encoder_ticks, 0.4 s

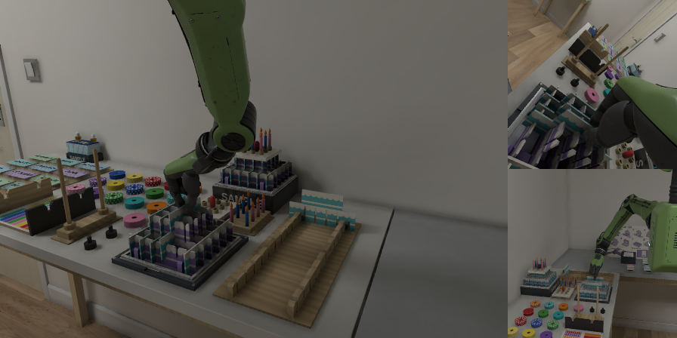R joints -54 107 97 38 37, 369 -363 95, 19 11 -98, 15 98 14, 0, tips 16 42 125, 16 55 126, 7 44 67, -10 42 59. Torso joints 784. Base. Camera -161 -729 367, 88 37 -29, 39 -92 0
1428,3263,3151,2482,2469,0,16,42,125,16,55,126,7,44,67,-10,42,59,784,0,0,2048

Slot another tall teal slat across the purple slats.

1428,3263,3151,2481,2469,0,18,49,123,17,48,124,7,44,67,-10,42,59,767,0,0,2048
